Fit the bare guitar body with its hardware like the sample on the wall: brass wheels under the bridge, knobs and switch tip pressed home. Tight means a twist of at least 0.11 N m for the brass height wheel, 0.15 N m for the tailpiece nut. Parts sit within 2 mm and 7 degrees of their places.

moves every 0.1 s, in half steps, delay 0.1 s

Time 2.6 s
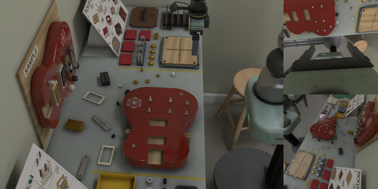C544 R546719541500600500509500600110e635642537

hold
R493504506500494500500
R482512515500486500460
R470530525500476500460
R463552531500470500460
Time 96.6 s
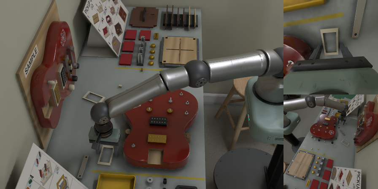C544 R460801475500600500401500515062e544722503

hold
R500500500500500500460
R500500500500500500460
R500500500500500500460
R500500500500500500490
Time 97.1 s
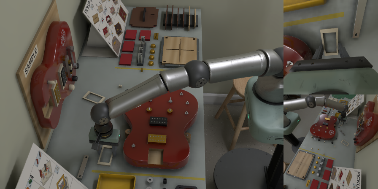C544 R460801475500600500401500515049e544722503

R500500500500500500490
R500500500500500500490
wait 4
R502470501500502500500
R508438501500508500500
R525422503500520500500
R544424503501534498500
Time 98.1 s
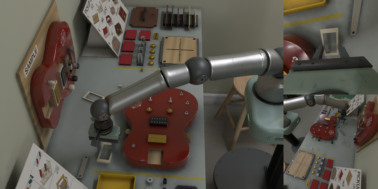C544 R462792475500600500402500520049e547711503

R564434504501552498500e554384486
R583448507500568500500e567382480
R595464509500578500500
R603478510501584498500
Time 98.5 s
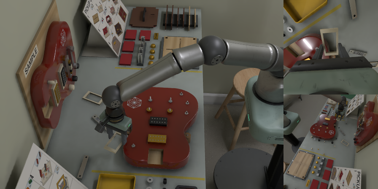C544 R477779476499600499420500560049e561685500

R607486510501588498500
R609490510501588498500
R603496510501584498500
R591506508501576498500
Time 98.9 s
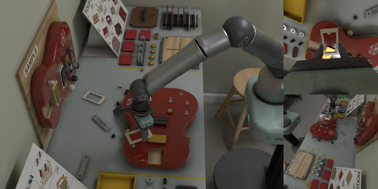C544 R501776478499600499475500597049e578669497

R564524506501552498500
R533536504501526498500
R510528502501512498500
hold
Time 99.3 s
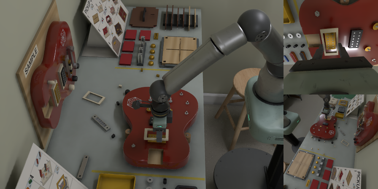C544 R513781480500600500509500600049e583667495

R500500500
hold
hold
R500506500
R501514498e498508489
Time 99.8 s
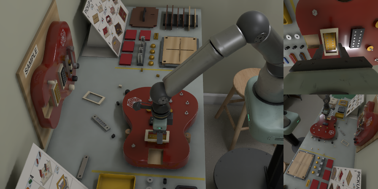C544 R513782480500600500510500600049e582667494

R499516497
R498514499
R499516502
R500518500
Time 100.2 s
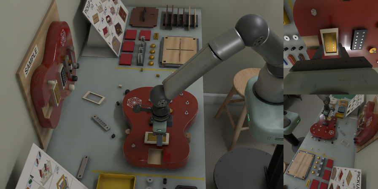C544 R512785479500600500510500600049e581669493

hold
R500502500
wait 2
R500500500500500500510
R500500500500500500508
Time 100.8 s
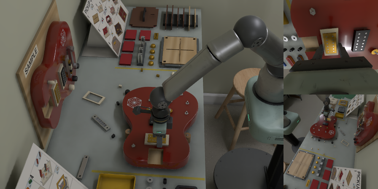C544 R512787479500600500509500600049e580670492

hold
hold
hold
hold
R500472500
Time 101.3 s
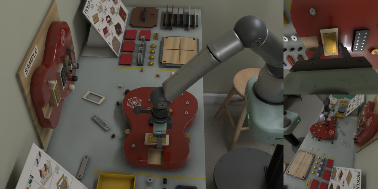C544 R512787479500600500509500600057e580670492

R494444500501498503500
R470438495501490509500
R443454492501482515482
R422484493499476519500
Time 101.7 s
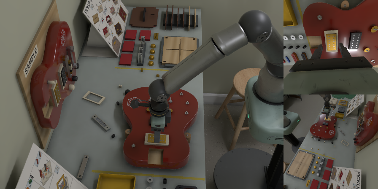C544 R506775478494600500502500600049e583666495

R412510489499472521500
R407524487499472521500
R409524486496472522500
R409524486494472523500
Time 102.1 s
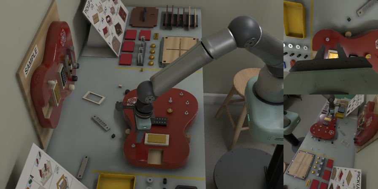C544 R486778476478598496480500598039e574674495

R409522486494472523500
R410522484494470523500
R410522484492470523500
R410522484490472522500
